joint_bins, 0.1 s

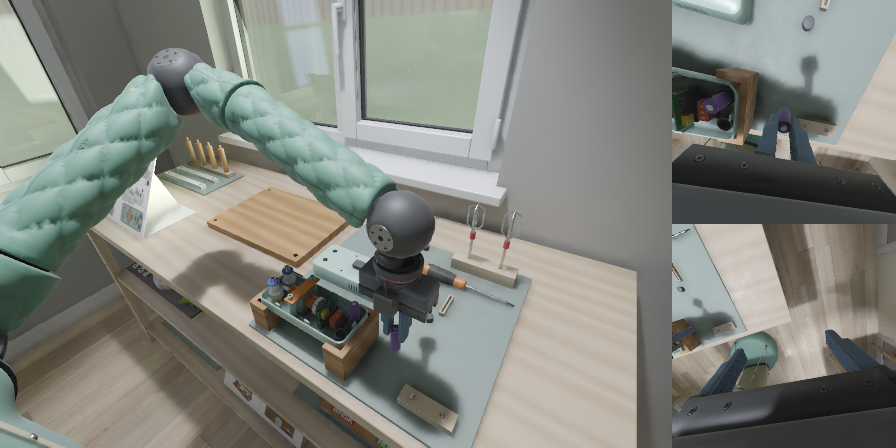R joints -3 118 22 115 -57 93 -148, 564 -479 317, 0 0 -100, 0 -100 0, 110. L joints 118 14 -107 114 112 -71 97, 573 -145 108, 0 0 -100, 9 -100 0, 16. Torso joints 453. Base. Camera 263 -336 553, 60 59 -54, 67 -74 -7

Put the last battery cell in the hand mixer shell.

128 128 128 128 128 128 128 255 131 135 129 135 130 126 128 1 128 128 128 128
